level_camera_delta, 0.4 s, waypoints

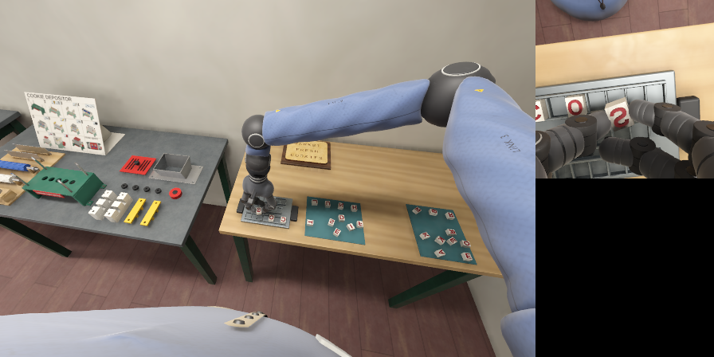R -39 725 457, -3 100 -1, -94 -3 35, 2, tips 0 -24 177, 15 12 177, -15 -11 160. Base. Camera 797, 0 77 64, 100 0 0

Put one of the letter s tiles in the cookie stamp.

R459517505501526500498t500503499i500497499m500500500 B500500500
